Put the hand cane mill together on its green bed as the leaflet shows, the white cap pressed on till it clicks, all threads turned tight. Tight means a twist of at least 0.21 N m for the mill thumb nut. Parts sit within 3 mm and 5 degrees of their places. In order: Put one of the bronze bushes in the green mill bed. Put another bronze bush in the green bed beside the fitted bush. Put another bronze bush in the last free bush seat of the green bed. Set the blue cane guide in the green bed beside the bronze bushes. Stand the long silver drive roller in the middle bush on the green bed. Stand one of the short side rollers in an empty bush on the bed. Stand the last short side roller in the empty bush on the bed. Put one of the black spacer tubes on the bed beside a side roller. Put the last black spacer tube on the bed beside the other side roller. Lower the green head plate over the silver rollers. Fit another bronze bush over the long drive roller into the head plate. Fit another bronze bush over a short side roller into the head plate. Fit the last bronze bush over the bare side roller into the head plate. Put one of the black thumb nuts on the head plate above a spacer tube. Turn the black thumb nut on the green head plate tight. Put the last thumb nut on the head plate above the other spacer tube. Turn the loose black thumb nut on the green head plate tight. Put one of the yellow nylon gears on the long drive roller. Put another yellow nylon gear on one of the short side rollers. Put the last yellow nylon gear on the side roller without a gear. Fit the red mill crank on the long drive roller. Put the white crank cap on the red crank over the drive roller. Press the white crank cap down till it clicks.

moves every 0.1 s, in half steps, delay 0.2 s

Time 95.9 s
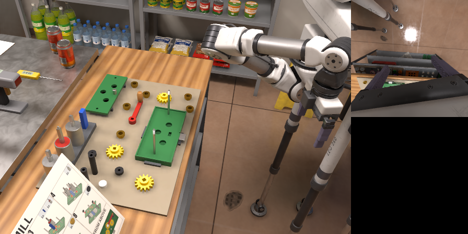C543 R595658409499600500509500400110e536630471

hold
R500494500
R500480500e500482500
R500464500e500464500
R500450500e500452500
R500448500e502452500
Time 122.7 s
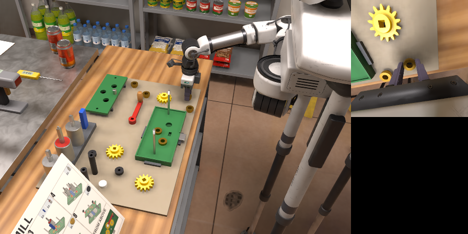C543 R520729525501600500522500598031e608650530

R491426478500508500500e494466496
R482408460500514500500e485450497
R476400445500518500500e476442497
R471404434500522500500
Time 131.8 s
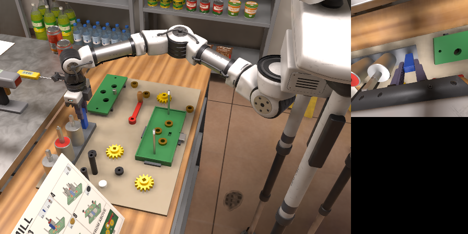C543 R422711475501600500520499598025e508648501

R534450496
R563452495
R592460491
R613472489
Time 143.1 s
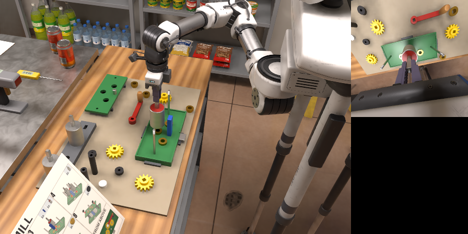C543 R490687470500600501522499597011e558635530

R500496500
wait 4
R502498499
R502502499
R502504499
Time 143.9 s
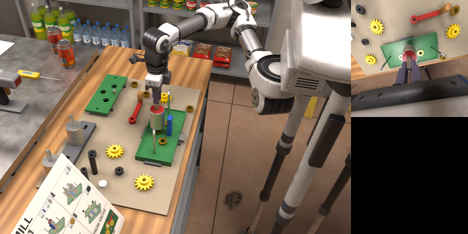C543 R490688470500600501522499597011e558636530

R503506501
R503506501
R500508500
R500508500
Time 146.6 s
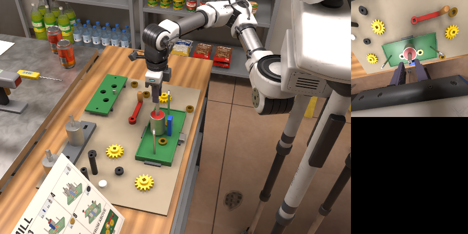C543 R489684470500600501522499598028e557633529

R379488479500502500500
R376496478e397506449
R376504478
R376510478
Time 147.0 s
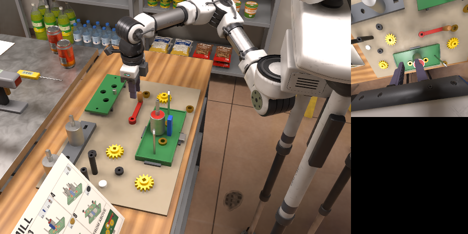C543 R469678466501600501522499598028e540630521

R375512479
R375516479
R383520482
R394526482
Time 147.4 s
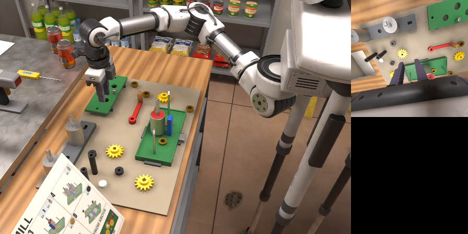C543 R444679462501600500522499597028e520632509

R414530486
R436534490
R461534495
R482532500
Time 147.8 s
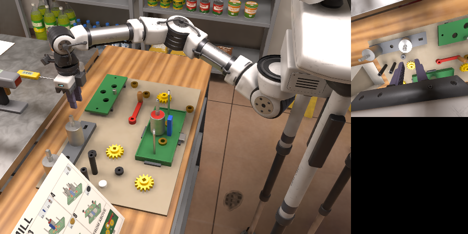C543 R423683457502600500522500597028e505637493

R496520500
R500510500
hold
hold
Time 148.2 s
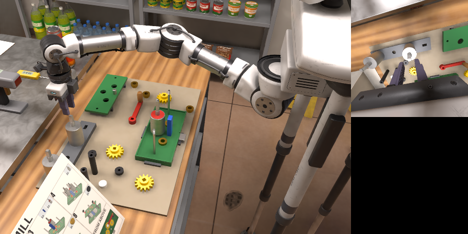C543 R418689457501600500522500597028e502640489

hold
hold
R500516500
R500534500
R500548500
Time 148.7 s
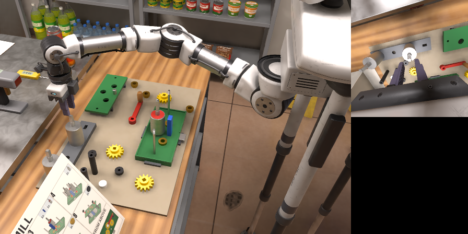C543 R418690457501600500522500597028e502640489

R500546500
R500536500
R500524500
hold
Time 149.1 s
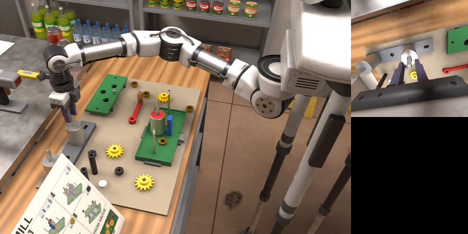C543 R418699457501600500522500597028e502644491

hold
R500500500
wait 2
R500500500500500500472
hold
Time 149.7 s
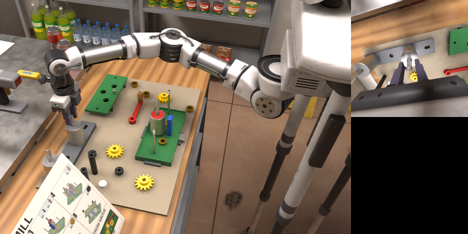C543 R418701457501600500522500597028e501646491

hold
hold
hold
hold
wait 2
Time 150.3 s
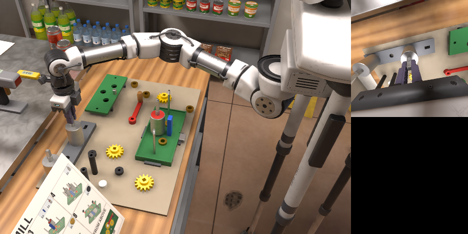C543 R418701457501600500522500597011e501646491

R500490500
R500474500
R506456499
R518446500
R545442500
R575444502
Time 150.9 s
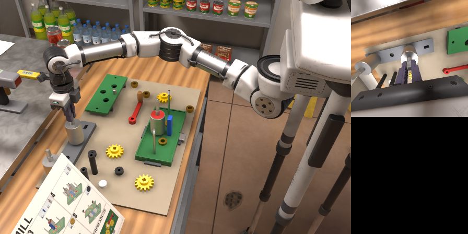C543 R418697457501600500522499597011e502644491

R601446500
R614450500500498500500
R621452499
R623456498e577476562
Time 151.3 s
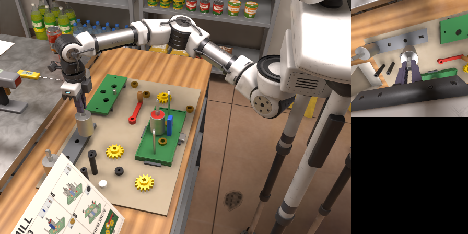C543 R431687457500600501522499597011e510637500

R623460498499498498500e578480556
R623462498
R625464499
R625466499500498500500
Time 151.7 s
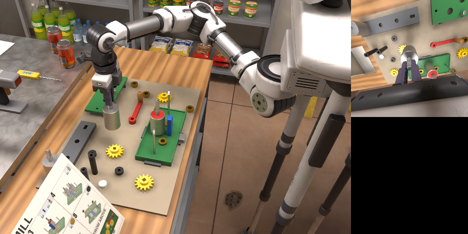C543 R456679457500600501521499598011e526631513

R621472499
R610478500
R591490498
R567502499
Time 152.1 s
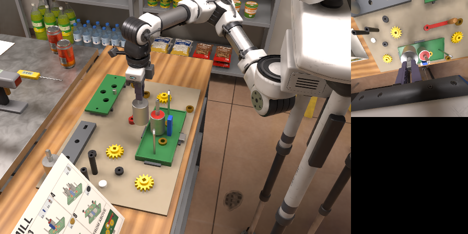C543 R480673457500600501520499598011e543627521

R542526499
R520556499
R506574499
R500572500e492538511
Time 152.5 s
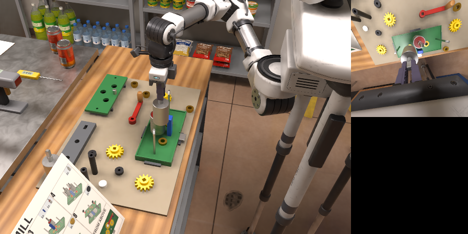C543 R495674457500600501520499598011e553627525

R500556500
R500536500
R500518500
R500504500500498500500
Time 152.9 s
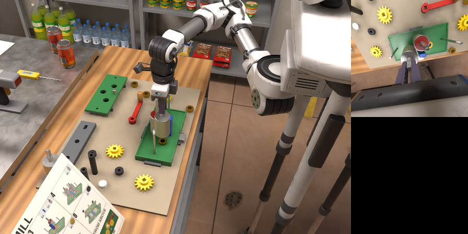C543 R495689457500600501520499598011e552634528

R502498499
hold
hold
hold
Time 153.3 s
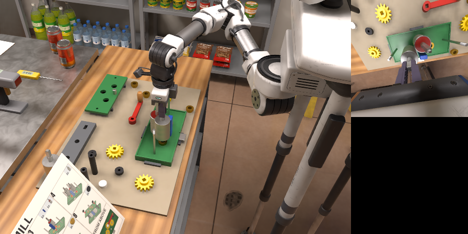C543 R495692457500600501519499598011e552635528

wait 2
R500498500
R503502501
R503506501
R502506499
R500506500
R500508500
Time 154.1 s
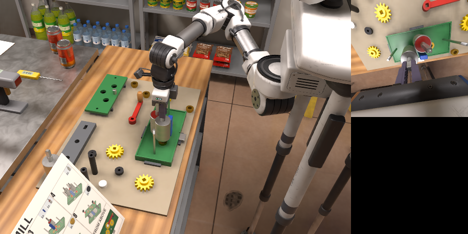C543 R496693457500600501519499598011e552636528

R502508499
R502508499
R500506500
R500506500
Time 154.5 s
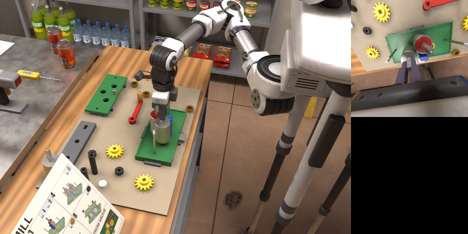C543 R496695457500600501519499598011e551637528

R500506500
R500508500
R500506500
hold
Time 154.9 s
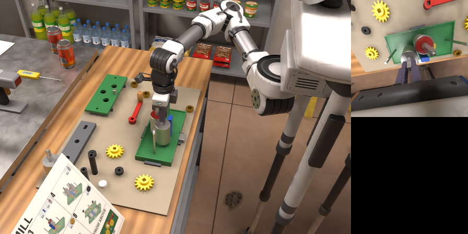C543 R496697457500600501519499598011e551638528

hold
R502502499500500500517
hold
hold
hold
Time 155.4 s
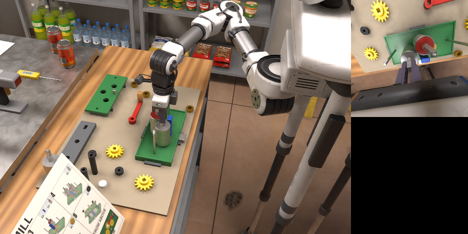C543 R496698457500600501519499598011e551638528

hold
hold
hold
R500500500
R500488500
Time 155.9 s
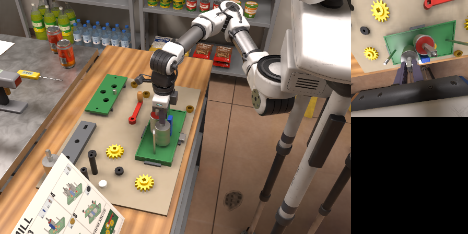C543 R496698457500600501519499598023e551638528

R500470500
R497454499
R495446498
R474450489
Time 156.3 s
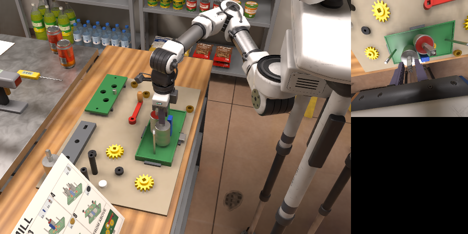C543 R496696457500600501519499598028e551637528

R442462476500502500500
R410474461
R392482452
R383488448
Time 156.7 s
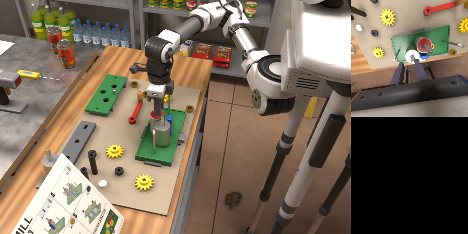C543 R490686455500600501519499598028e547632525

R378490446500502500500
R376494447
R376496447
R378498446
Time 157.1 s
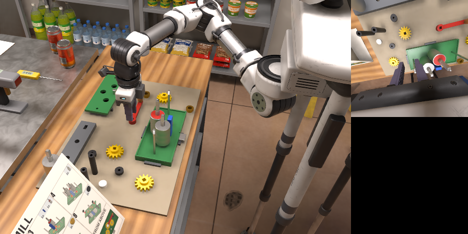C543 R468683444501600501520499598028e526629513

R378500446499502503500
R378502446
R376506447
R381508448
